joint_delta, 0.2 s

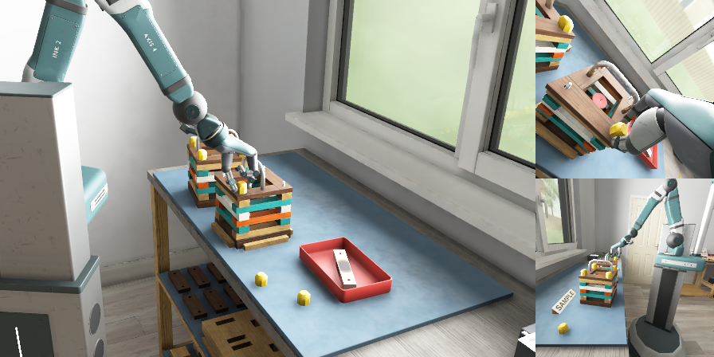R joints 70 11 140 -11 -11, 213 -405 177, -8 -10 -99, 47 -88 5, 12, tips 13 27 125, 15 64 125, 7 44 73. Torso joints 663. Base. Camera -1035 -507 714, 92 3 -38, 4 -100 3

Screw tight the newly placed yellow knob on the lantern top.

R522501520471775488t502508499i501493499m500500499 B500500500
